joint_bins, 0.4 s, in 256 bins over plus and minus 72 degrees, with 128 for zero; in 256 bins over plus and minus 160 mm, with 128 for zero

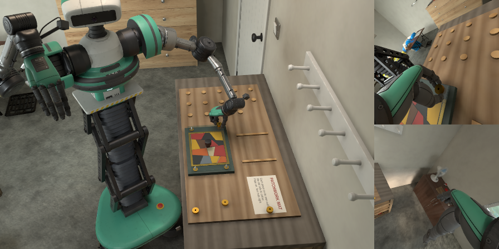R joints 120 43 -66 65 -103 106 -161, 508 -306 691, 0 0 -100, 100 0 0, 96, tips 15 -12 123, 21 106 124, 4 106 125, -13 107 122, -28 104 102. L joints 16 65 -37 86 81 -105 -157, 266 434 64, -2 -1 -100, 98 21 -2, 23, tips 14 -26 125, 24 -64 126, 6 -63 125, -10 -43 56, -22 -42 51. Torso joints 441. Base. Camera 1401 -438 1319, -64 39 -66, 54 84 -4

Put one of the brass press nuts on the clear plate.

128 129 128 129 128 128 128 255 128 128 128 128 128 128 128 128 128 128 128 128 128 128 128 106 137 146 122 166 156 172 77 128 131 128 128 125 128 128 125 128 128 128 128 128 128 128 129 128 128 128
